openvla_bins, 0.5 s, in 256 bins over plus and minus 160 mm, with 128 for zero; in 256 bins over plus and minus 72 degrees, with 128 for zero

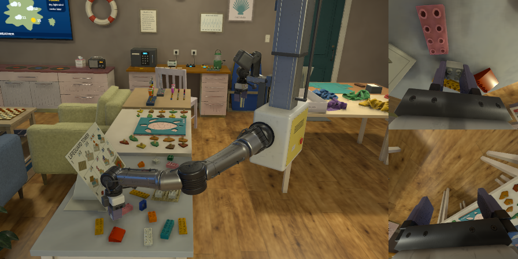R 312 -213 2091, -3 93 36, -56 28 -78, 94. L -329 351 1294, -3 93 36, 59 30 -75, 30. Base. Camera 832, 2 -93 -36

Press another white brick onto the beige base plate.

128 128 128 128 128 128 255 182 81 168 127 150 136 1 128 128 128
